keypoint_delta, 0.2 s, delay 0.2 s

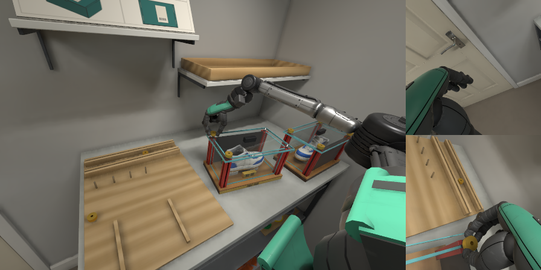R 68 321 556, 2 100 0, -93 1 36, 16, tips 15 31 124, 24 62 126, 6 62 125, -10 40 63, -21 39 57. L -471 126 9, 0 100 0, 66 0 -75, 96, tips 15 12 123, 21 -106 124, 4 -106 125, -13 -107 122, -28 -104 102. Base. Head -42 26. Camera 497, 4 52 85, 100 -8 0

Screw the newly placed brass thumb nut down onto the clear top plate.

R500499502473501493524500505t503520493i498489496m500491497r500500496l500500498 L499500500 B500500500
